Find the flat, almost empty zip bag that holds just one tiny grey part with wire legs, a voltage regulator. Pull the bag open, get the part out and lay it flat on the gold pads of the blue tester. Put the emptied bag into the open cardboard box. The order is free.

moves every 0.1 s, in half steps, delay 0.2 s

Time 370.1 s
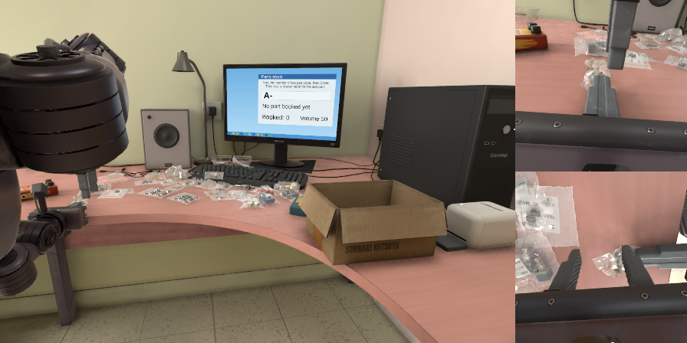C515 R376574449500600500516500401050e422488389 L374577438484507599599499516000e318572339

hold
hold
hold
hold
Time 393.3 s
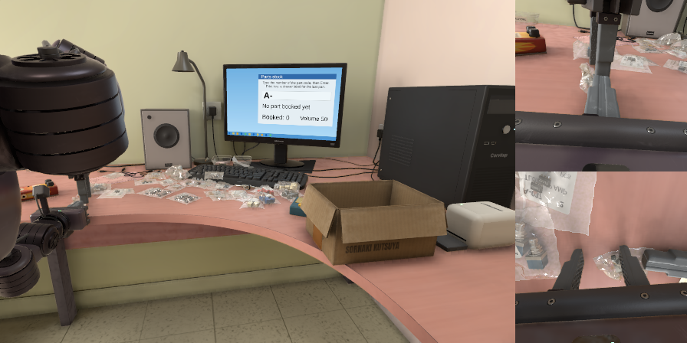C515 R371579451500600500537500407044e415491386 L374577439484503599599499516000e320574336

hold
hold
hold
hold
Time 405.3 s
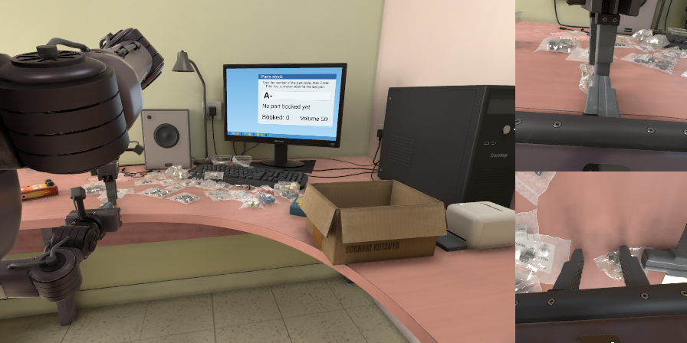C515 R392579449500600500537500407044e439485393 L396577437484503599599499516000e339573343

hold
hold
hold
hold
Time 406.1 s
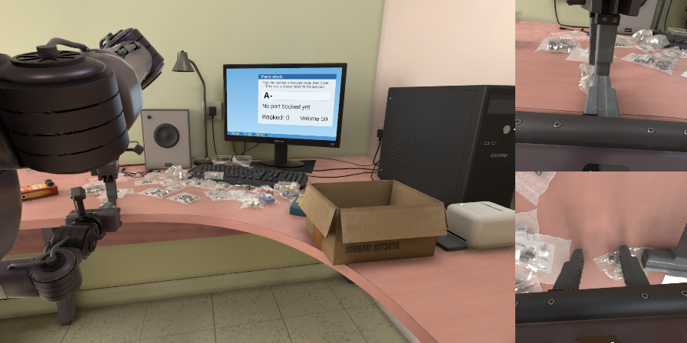C515 R392579449500600500537500407044e439485393 L396577437484503599599499516000e339573343

hold
hold
hold
hold
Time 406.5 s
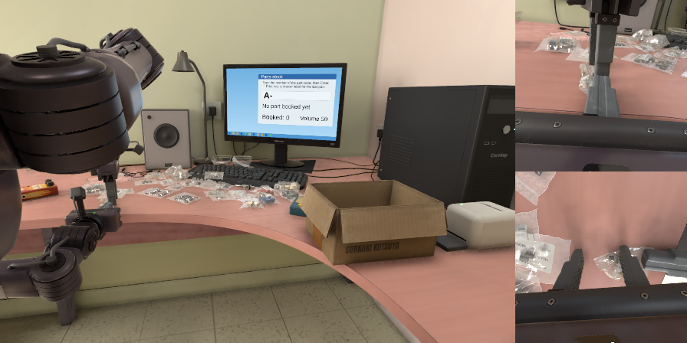C515 R392579449500600500537500407044e439485393 L396577437484503599599499516000e339573343

hold
hold
hold
hold
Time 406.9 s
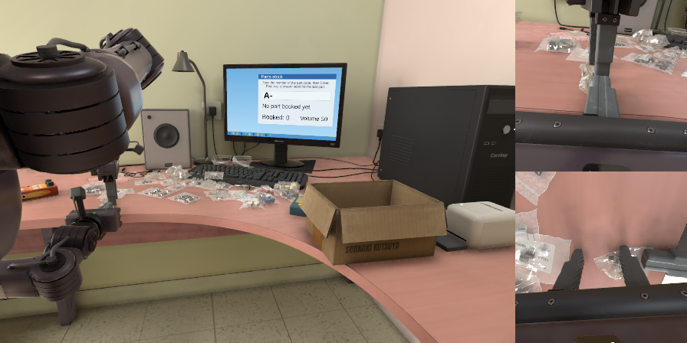C515 R392579449500600500537500407044e439485393 L396577437484503599599499516000e339573343

hold
hold
hold
hold
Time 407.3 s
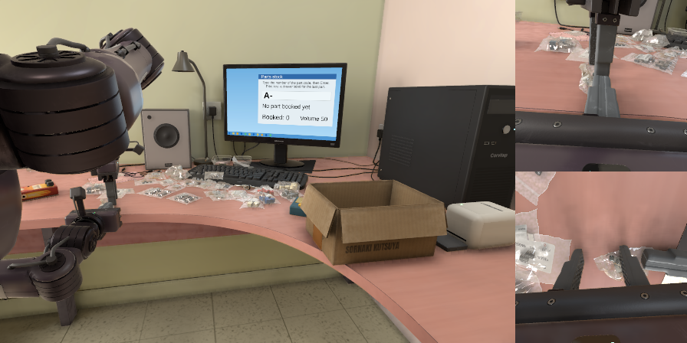C515 R392579449500600500537500407044e439485393 L396577437484503599599499516000e339573343

hold
hold
hold
hold
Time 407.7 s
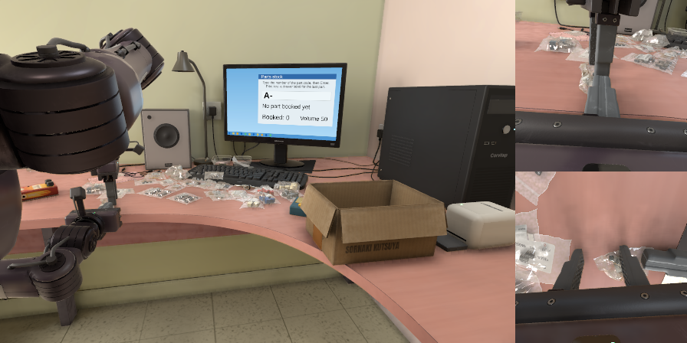C515 R392579449500600500537500407044e439485393 L396577437484503599599499516000e339573343

hold
hold
hold
hold
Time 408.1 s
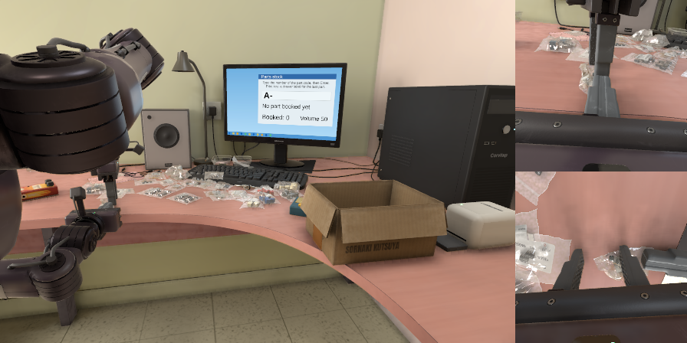C515 R392579449500600500537500407044e439485393 L396577437484503599599499516000e339573343

hold
hold
hold
hold
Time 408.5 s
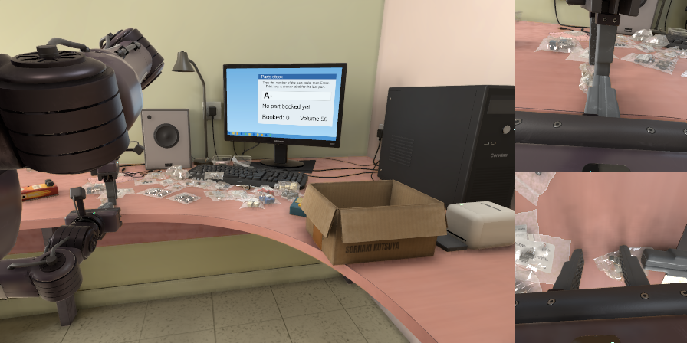C515 R392579449500600500537500407044e439485393 L396577437484503599599499516000e339573343

hold
hold
hold
hold
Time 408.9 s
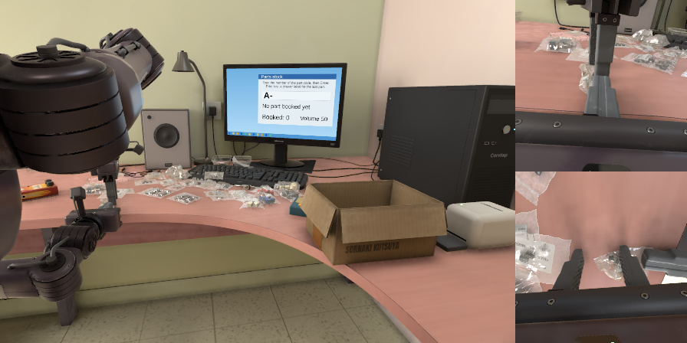C515 R392579449500600500537500407044e439485393 L396577437484503599599499516000e339573343

hold
hold
hold
hold
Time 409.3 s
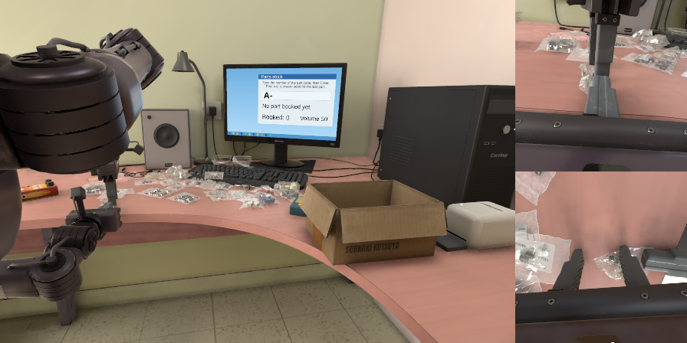C515 R392579449500600500537500407044e439485393 L396577437484503599599499516000e339573343

hold
hold
hold
hold
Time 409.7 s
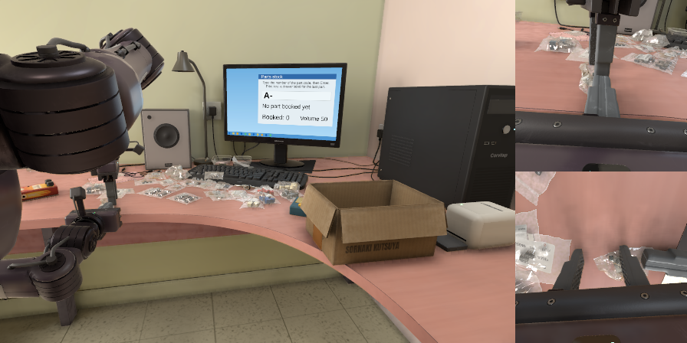C515 R392579449500600500537500407044e439485393 L396577437484503599599499516000e339573343

hold
hold
hold
R500498500500500500494
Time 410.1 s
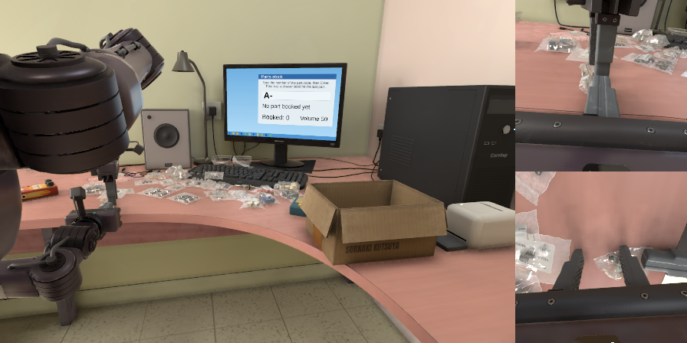C515 R392579449500600500537500407044e439485393 L396577437484503599599499516000e339573343

R498498500500498500500
hold
R500500500502498500500
R500500500
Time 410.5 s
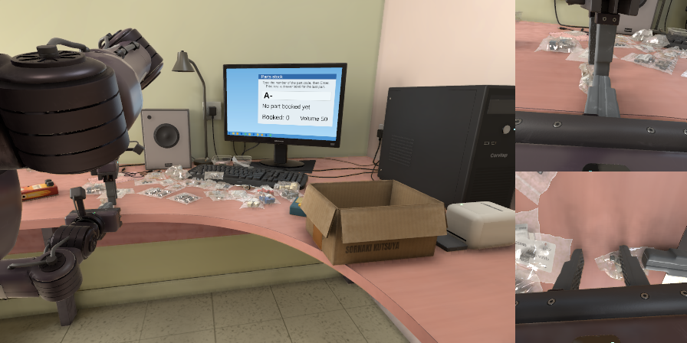C515 R392579449500600500538500407038e438485393 L396577437484503599599499516000e339573343

R498498500500498500500
hold
R498500500500498498500
R500500500500496498500
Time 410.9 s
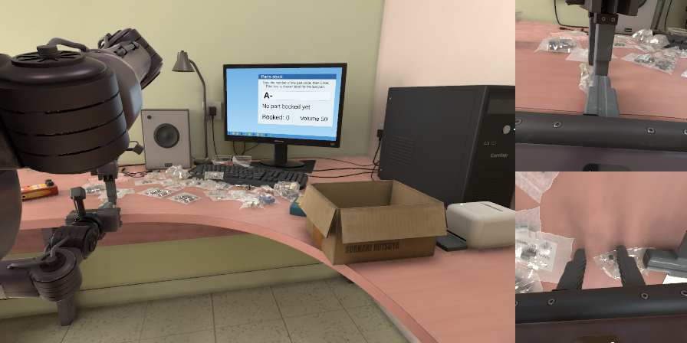C515 R392579449500600500539500408038e438485393 L396577437484503599599499516000e339573343

hold
R500498500
hold
hold
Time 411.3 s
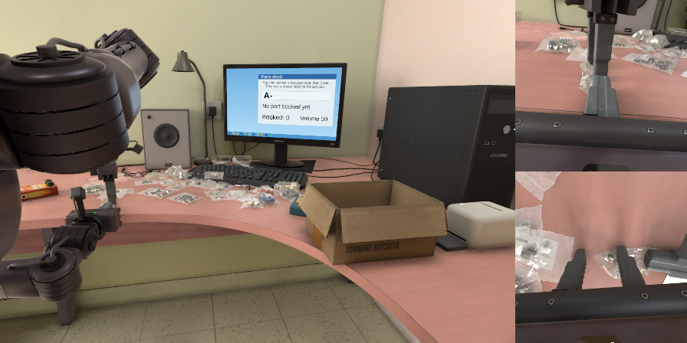C515 R391579450501600500541500409038e437485393 L396577437484503599599499516000e339573343

R500500498
hold
hold
hold
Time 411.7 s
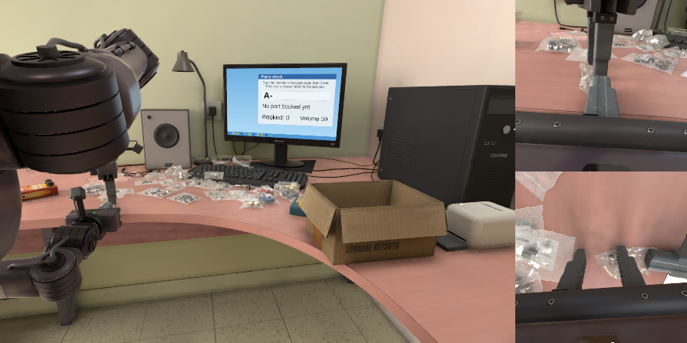C515 R391579450501600500541500409038e436485393 L396577437484503599599499516000e339573343

hold
hold
hold
hold
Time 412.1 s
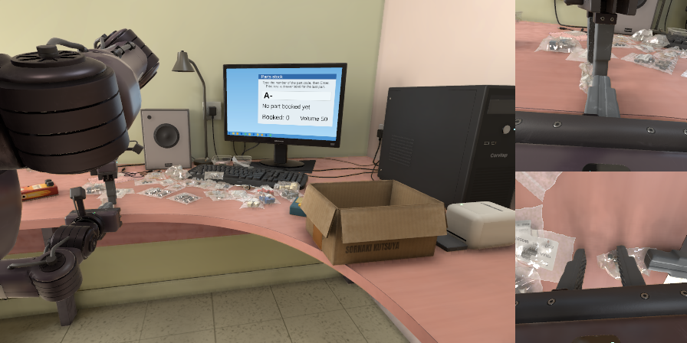C515 R391579450501600500541500409038e436485393 L396577437484503599599499516000e339573343

hold
hold
hold
hold
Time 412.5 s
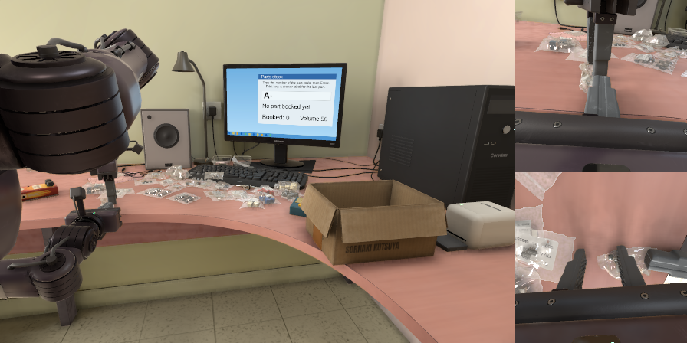C515 R391579450501600500541500409038e436485393 L396577437484503599599499516000e339573343

hold
hold
hold
hold
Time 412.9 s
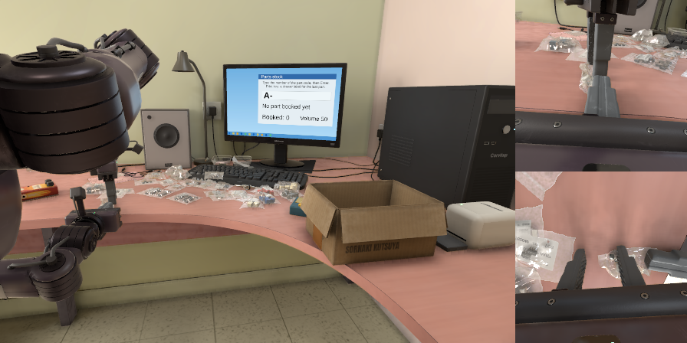C515 R391579450501600500541500409038e437485393 L396577437484503599599499516000e339573343

hold
hold
hold
hold
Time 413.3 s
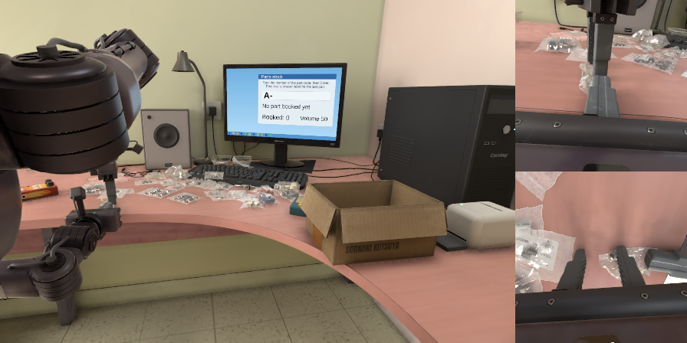C515 R391579450501600500541500409038e437485393 L396577437484503599599499516000e339573343

hold
hold
hold
hold
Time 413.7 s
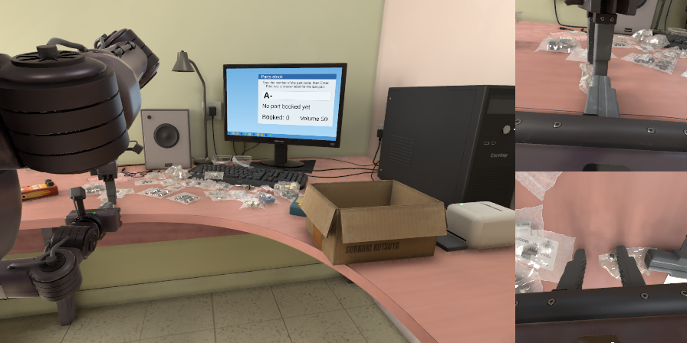C515 R391579450501600500541500409038e437485393 L396577437484503599599499516000e339573343

hold
hold
hold
hold
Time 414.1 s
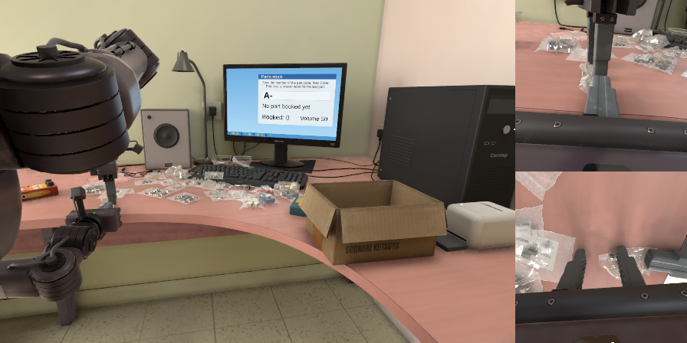C515 R391579450501600500541500409038e437485393 L396577437484503599599499516000e339573343

hold
hold
hold
R500498498500498500495
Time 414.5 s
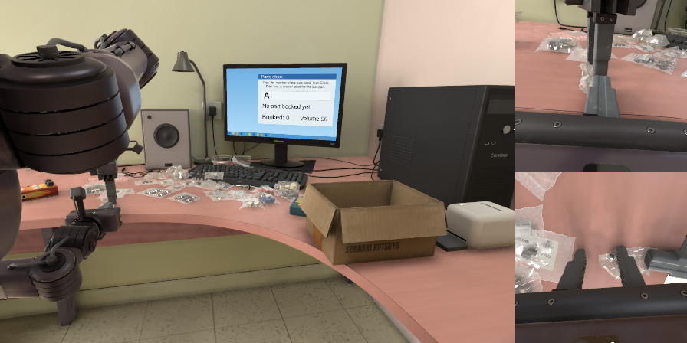C515 R391579450501600500541500409038e437485393 L396577437484503599599499516000e339573343

hold
R498500500
R498500500500498500500
Re500514504
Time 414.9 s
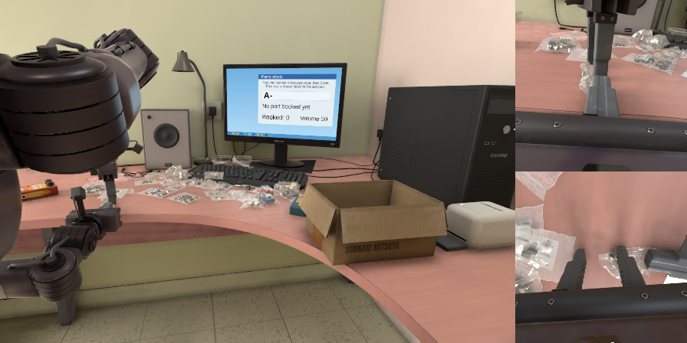C515 R391579450501600500542500409033e436485393 L396577437484503599599499516000e339573343

R498500500502498500500e502516504
hold
R500500500500498500500
hold
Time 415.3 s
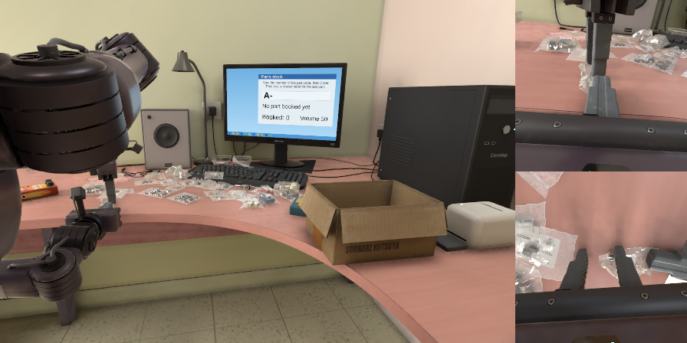C515 R391579450500600501543500410033e436487393 L396577437484503599599499516000e339573343

hold
hold
hold
hold
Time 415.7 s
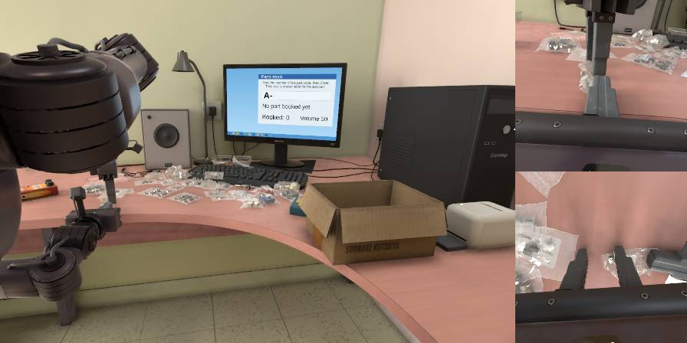C515 R391579450500600500544500410033e436487393 L396577437484503599599499516000e339573343

hold
hold
hold
hold
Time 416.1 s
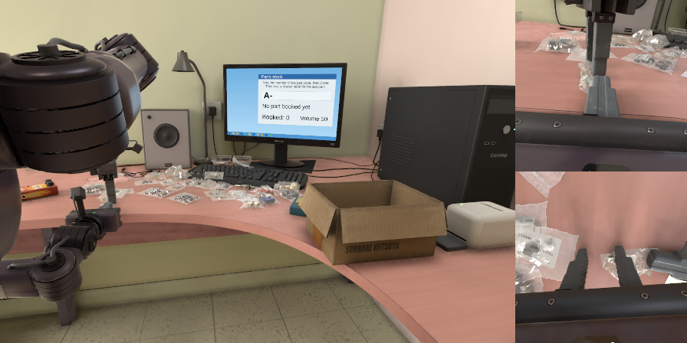C515 R391579450500600500544500410033e436487393 L396577437484503599599499516000e339573343

hold
hold
hold
hold
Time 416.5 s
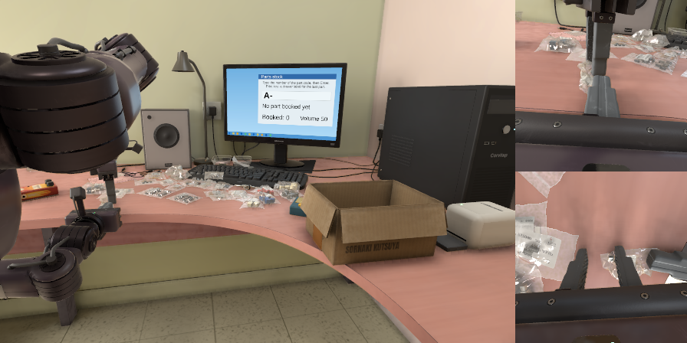C515 R391579450501600500544500410033e436487393 L396577437484503599599499516000e339573343

hold
hold
hold
hold
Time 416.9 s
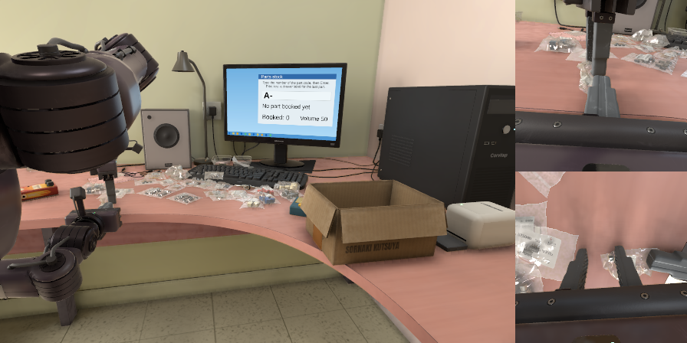C515 R391579450501600500544500410033e436487393 L396577437484503599599499516000e339573343

hold
hold
hold
hold
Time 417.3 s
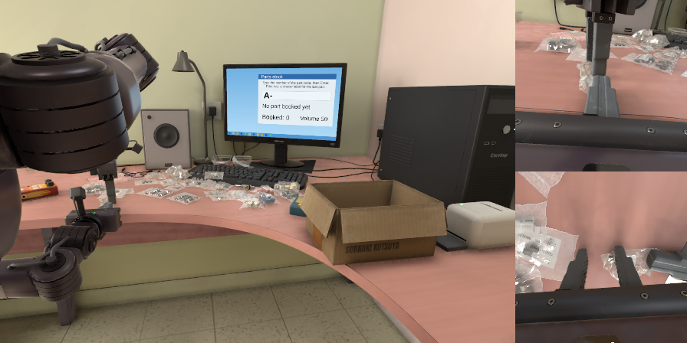C515 R391579450501600500544500410033e436487393 L396577437484503599599499516000e339573343

hold
hold
hold
hold
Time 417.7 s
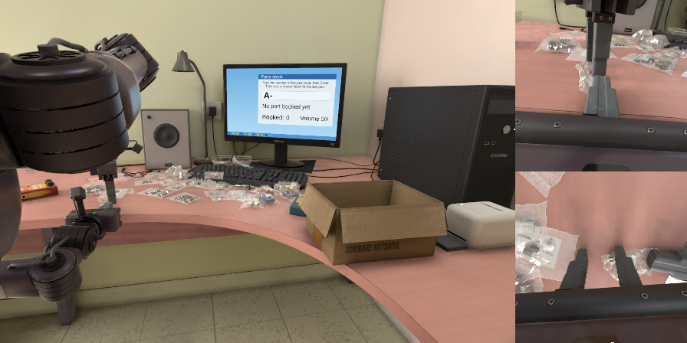C515 R391579450500600500544500410033e436487393 L396577437484503599599499516000e339573343

hold
hold
hold
hold
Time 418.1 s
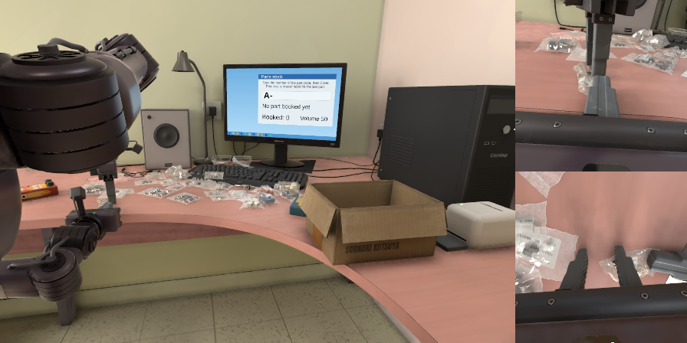C515 R391579450500600500544500410033e436487393 L396577437484503599599499516000e339573343

hold
hold
hold
hold
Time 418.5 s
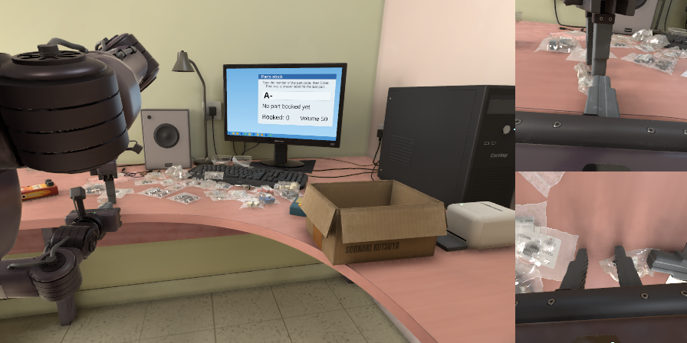C515 R391579450500600500544500410033e436487393 L396577437484503599599499516000e339573343

hold
hold
hold
hold
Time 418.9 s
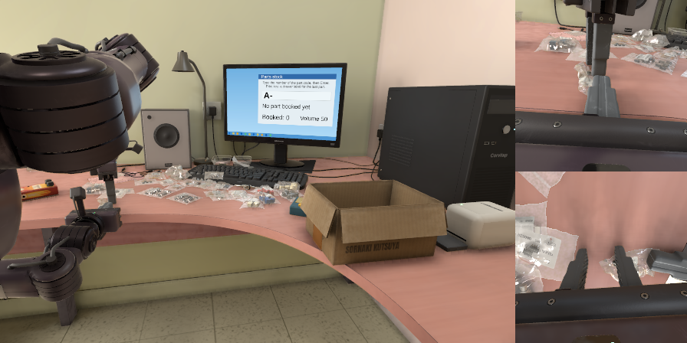C515 R391579450500600500544500410033e436487393 L396577437484503599599499516000e339573343

hold
hold
hold
hold
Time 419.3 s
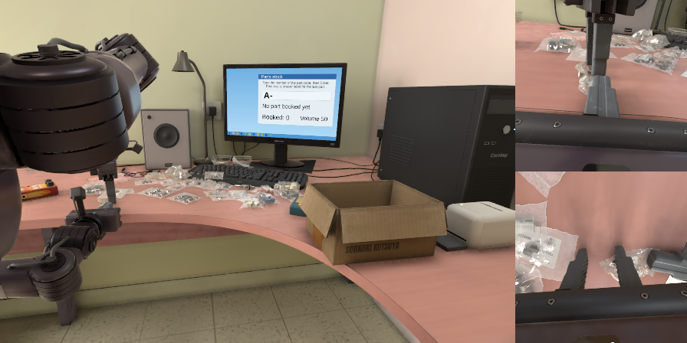C515 R391579450500600500544500410033e436487393 L396577437484503599599499516000e339573343

hold
hold
hold
hold
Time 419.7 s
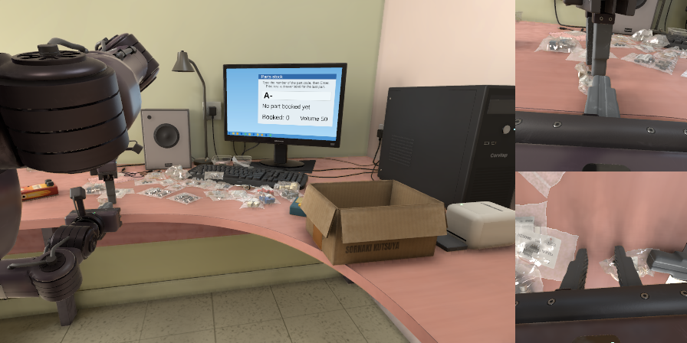C515 R391579450500600500544500410033e436487393 L396577437484503599599499516000e339573343

hold
hold
hold
hold
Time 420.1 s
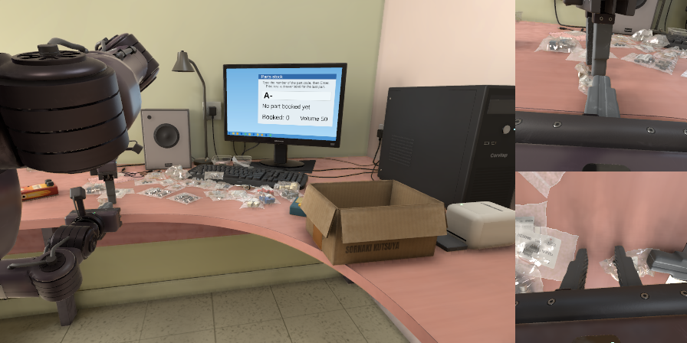C515 R391579450500600500544500410033e436487393 L396577437484503599599499516000e339573343

hold
hold
hold
hold
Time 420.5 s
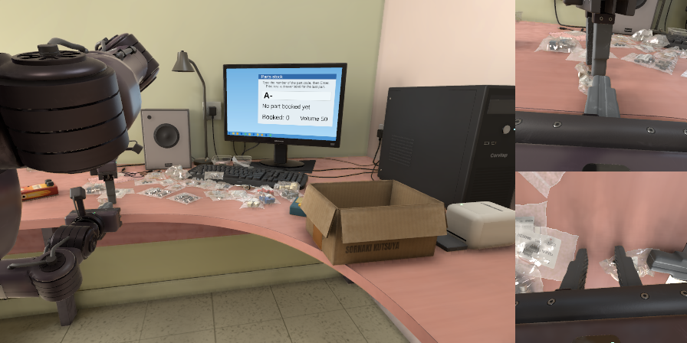C515 R391579450500600500544500410033e436487393 L396577437484503599599499516000e339573343

hold
hold
hold
hold
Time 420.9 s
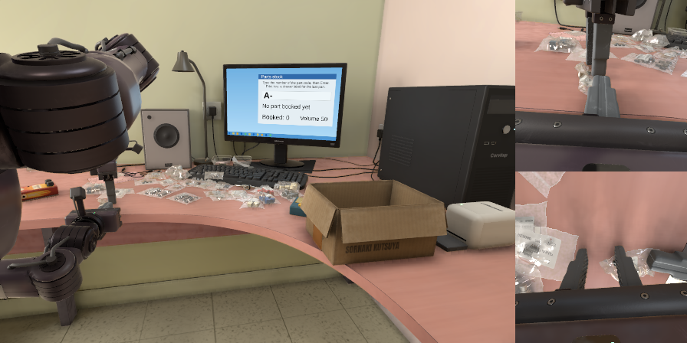C515 R391579450500600500544500410033e436487393 L396577437484503599599499516000e339573343

hold
hold
hold
hold
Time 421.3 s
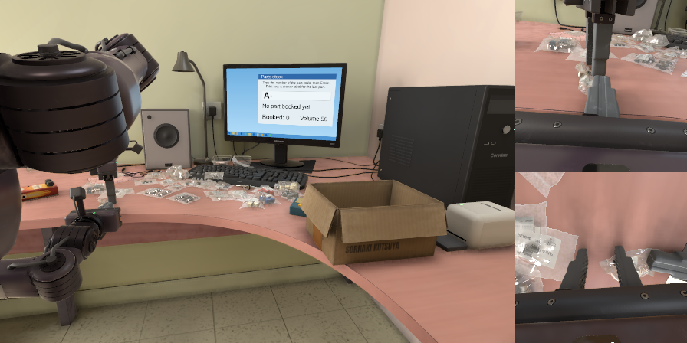C515 R391579450500600500544500410033e436487393 L396577437484503599599499516000e339573343

hold
hold
hold
hold
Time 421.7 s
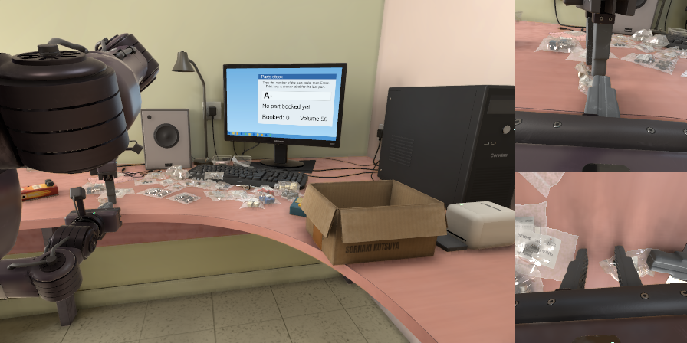C515 R391579450500600500544500410033e436487393 L396577437484503599599499516000e339573343

hold
hold
hold
hold
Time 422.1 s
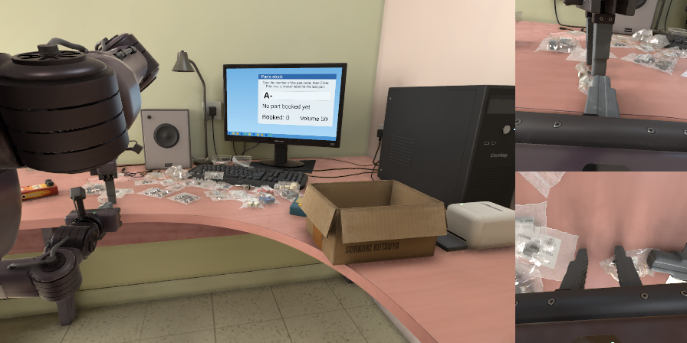C515 R391579450500600500544500410033e436487393 L396577437484503599599499516000e339573343

hold
hold
hold
hold
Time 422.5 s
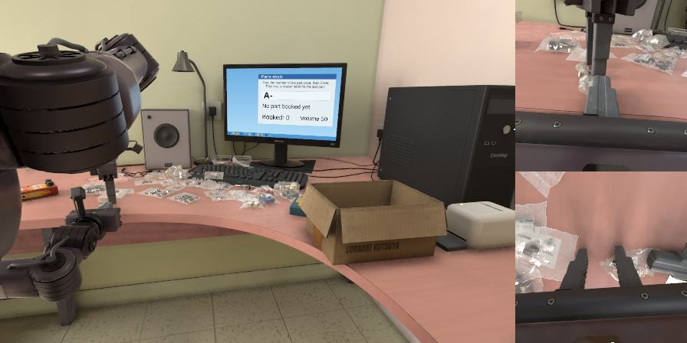C515 R391579450500600500544500410033e436487393 L396577437484503599599499516000e339573343

hold
hold
hold
hold
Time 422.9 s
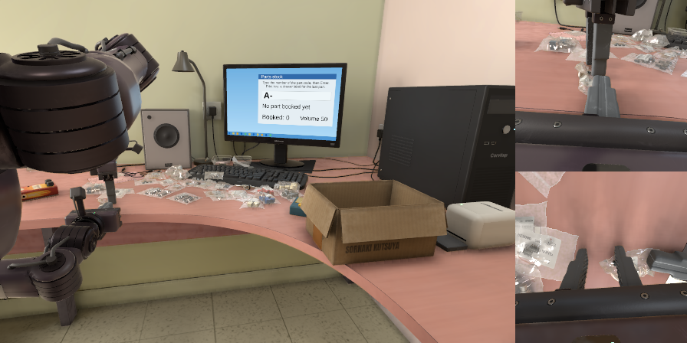C515 R391579450500600500544500410033e436487393 L396577437484503599599499516000e339573343

hold
hold
hold
hold
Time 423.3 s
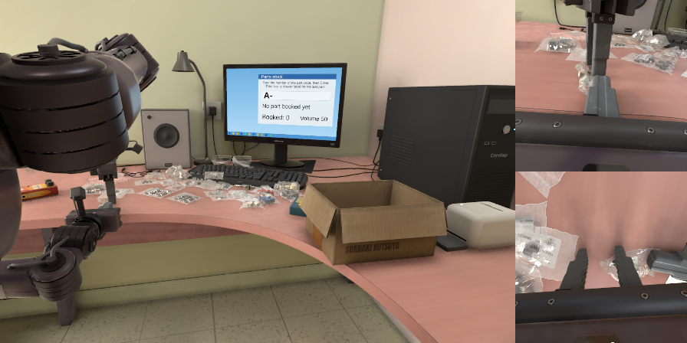C515 R391579450500600500544500410033e436487393 L396577437484503599599499516000e339573343

hold
hold
hold
hold
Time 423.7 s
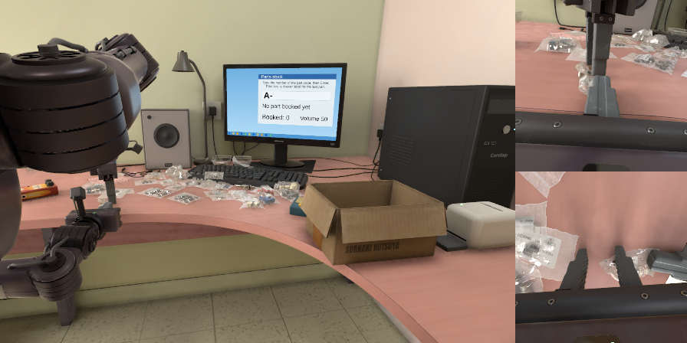C515 R391579450500600500544500410033e436487393 L396577437484503599599499516000e339573343

hold
hold
hold
hold
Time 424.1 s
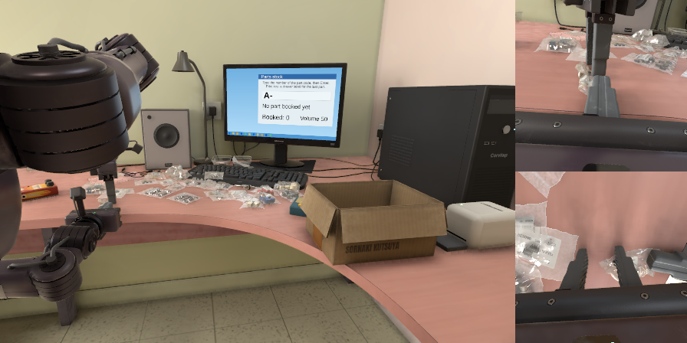C515 R391579450500600500544500410033e436487393 L396577437484503599599499516000e339573343

hold
hold
hold
hold
